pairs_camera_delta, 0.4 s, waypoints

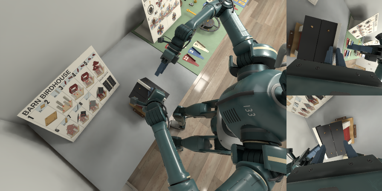R 84 -120 711, -45 75 49, 41 -32 86, 58. L 40 -19 672, -2 -46 89, 50 -78 -39, 11. Base. Camera 819, 10 -37 -92

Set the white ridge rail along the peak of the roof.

R: position x=+0 y=+0 z=+0 rotation rx=+0.0 ry=+0.1 rz=+0.0 | L: position x=+0 y=+0 z=+1 rotation rx=+0.0 ry=-0.2 rz=-0.5 grip=+15
